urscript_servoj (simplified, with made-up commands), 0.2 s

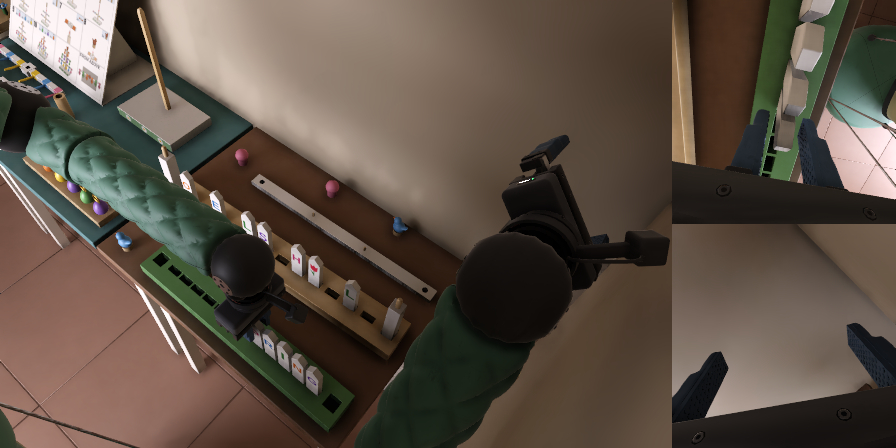R joints 14 10 11 137 14 -80 41, 705 -357 499, 95 -1 -32, -21 -77 -61, 110. L joints 45 26 -86 118 46 -94 -2, 476 -51 96, 1 -1 -100, -100 0 -1, 28. Torso joints 901. Camera 257 -351 919, 47 33 -82, 63 -78 5
right: servoj([0.2405, 0.1828, 0.1898, 2.3957, 0.2495, -1.3963, 0.7073])
right: rq_move(0)
left: servoj([0.7853, 0.4604, -1.4947, 2.0599, 0.8060, -1.6319, -0.0286])
left: rq_move(190)
set_torso([0.901])

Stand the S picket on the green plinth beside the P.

sync()
